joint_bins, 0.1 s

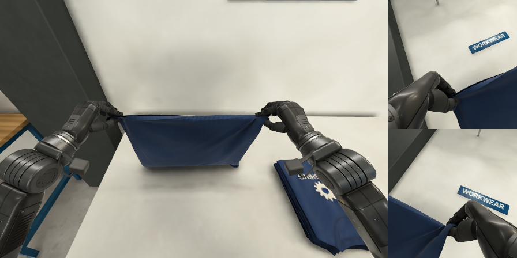R joints 6 43 -2 140 -158 41 -141, 447 -201 388, 75 37 -55, 58 6 82, 0, tips 16 39 125, 21 50 126, 5 48 125, -12 47 122, -28 49 109. L joints 2 39 7 138 35 -40 25, 449 228 389, 75 -37 -55, -57 6 -82, 0, tips 16 -38 125, 20 -51 126, 4 -48 126, -13 -47 121, -28 -48 110. Torso joints 388. Base. Head 0 43. Camera 73 0 685, 73 0 -68, 0 -100 0

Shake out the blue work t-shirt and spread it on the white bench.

132 128 126 125 128 128 128 0 128 128 128 128 128 128 128 128 128 128 128 128 128 128 128 130 128 126 126 128 129 128 0 128 128 128 128 128 128 128 128 128 128 128 128 128 128 128 128 125 128 128 128 128
